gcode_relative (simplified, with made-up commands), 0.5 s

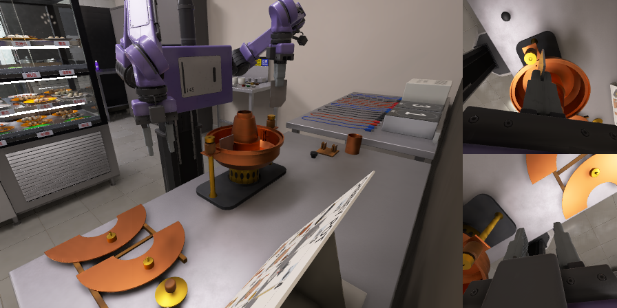R 429 -340 223, 0 0 -100, -28 -96 0, 40. L 429 116 336, 0 0 -100, 90 -43 0, 2. Base. Camera 970 -562 455, -70 59 -41, 65 76 -2

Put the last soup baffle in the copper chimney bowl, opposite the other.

T2 G91 G1 X-10.7 Y-47.0 Z9.7 A-0.2 B-0.3 C20.8 S0.4
